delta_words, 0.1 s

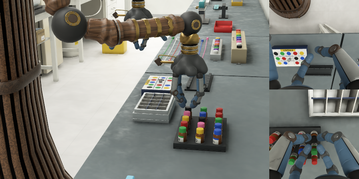R 181 541 1511, 0 100 0, 84 0 53, 29, tips 0 -24 179, 24 0 179, 0 24 179, -24 0 178. L 12 452 2037, 1 100 0, -53 0 85, 12, tips 0 16 179, 146 0 158, 0 -16 179, -146 0 158. Camera 625, -1 31 95, 100 2 0

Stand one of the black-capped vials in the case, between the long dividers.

R down 12 cw 1 close 1i500500500m500500500r500500500 L right 0 close 1t500500500i500500500m500500500r500500500
